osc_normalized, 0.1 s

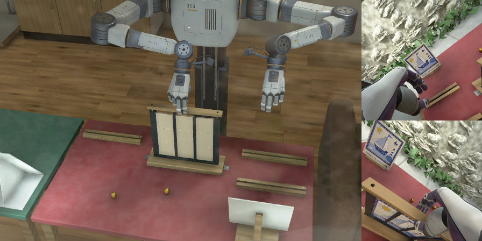R 501 -2 294, -2 1 -100, 100 -1 -2, 19, tips 14 28 125, 24 62 125, 6 62 125, -10 43 56, -22 42 51. L 491 307 343, 0 0 -100, -100 0 0, 16, tips 15 -31 125, 24 -62 125, 6 -63 125, -10 -40 66, -21 -40 59. Base. Camera 1880 337 1419, -74 -19 -64, -22 97 -4

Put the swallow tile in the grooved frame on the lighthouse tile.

[0.000, 0.000, 0.000, 0.000, 0.000, 0.000, 0.90, 0.000, 0.000, 0.000, 0.000, 0.000, 0.000, 0.000, 0.000, 0.000, 0.000, 0.000, 0.000, 0.000, 0.000, 0.000, 0.000, 0.000, 0.000, 0.000, 0.000, 0.000, 0.67, 0.000, 0.000, 0.000, 0.000, 0.000, 0.000, 0.000, 0.000, 0.000, 0.000, 0.000, 0.000, 0.000, 0.000, 0.000, 0.000, 0.000, 0.000]
